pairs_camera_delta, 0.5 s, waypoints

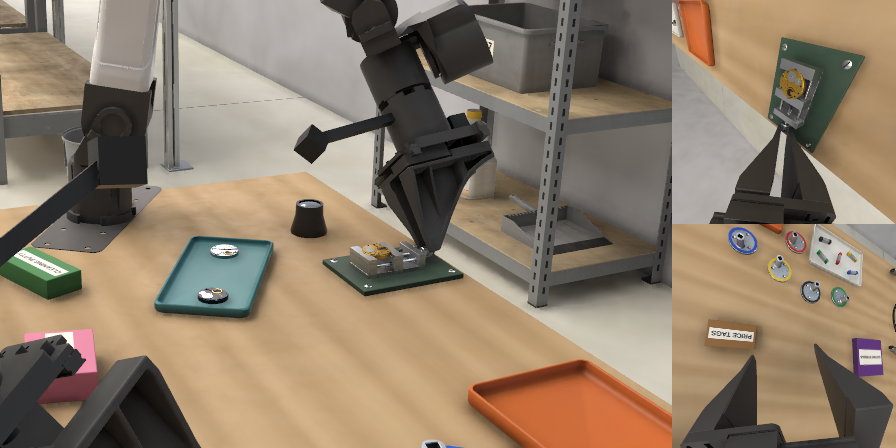R -82 115 497, 57 73 37, 69 -19 -70, 75. L 85 17 1045, 38 90 -23, -39 38 84, 9. Camera 397, 4 -94 -35

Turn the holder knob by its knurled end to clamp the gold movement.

R: position x=+0 y=+0 z=+0 | L: position x=+0 y=-1 z=+0 rotation rx=-6.6 ry=+1.2 rz=-3.5 grip=+15
